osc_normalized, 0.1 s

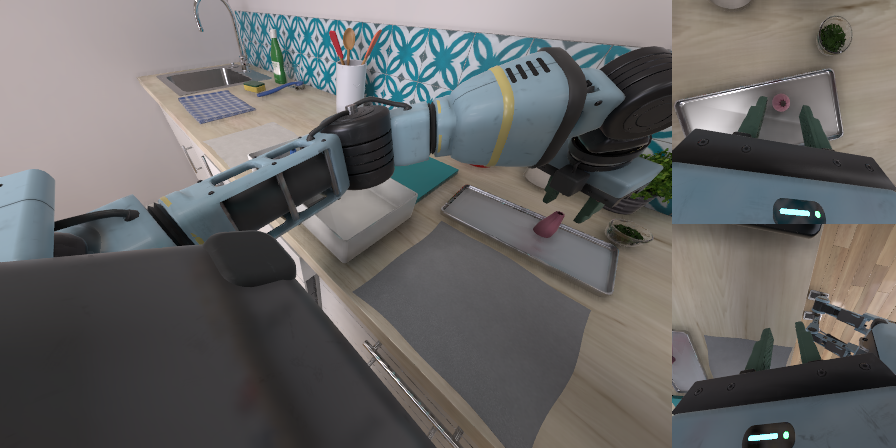R 371 -212 1058, 0 -1 -100, -93 -37 0, 32. L 701 23 980, 41 -15 -90, -34 -94 0, 46. Base. Head 49 46. Camera 188 61 1245, 45 53 -72, 76 -65 0

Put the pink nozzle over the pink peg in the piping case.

[0.000, 0.000, 0.000, 0.000, 0.000, 0.000, 0.42, 0.009, -0.002, -0.066, 0.000, 0.000, 0.000, 0.16, 0.000, 0.000, 0.000, 0.000, 0.000]
